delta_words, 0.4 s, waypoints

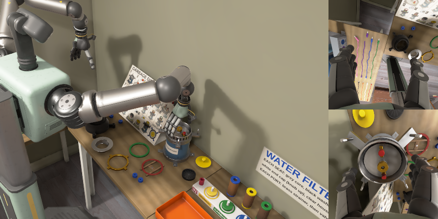R 153 1012 1205, -2 100 1, -75 -1 -66, 126, tips 0 -73 145, 23 71 146, 0 71 146, -23 72 146. L -378 853 1517, 0 100 -1, 76 0 -65, 126, tips 0 76 145, 23 -74 147, 0 -74 147, -23 -74 147. Base. Camera 1201, 4 60 80, 100 -7 0

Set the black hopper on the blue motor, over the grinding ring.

R left 49 up 25 away 12 close 14t500507500i500492500m500493500r500492500 L right 0 B500500500
